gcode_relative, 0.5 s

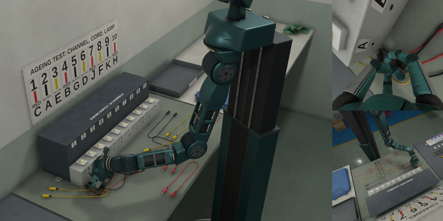R 501 -228 799, 26 -40 -88, -48 74 -47, 16, tips 0 30 106, 9 5 150, -7 4 150. Base. Camera 974 1042 2009, -46 -71 -53, -85 53 3

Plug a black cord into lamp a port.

G91 G1 X-11.7 Y6.3 Z55.3 A3.1 B-4.5 C-1.1 S12.8
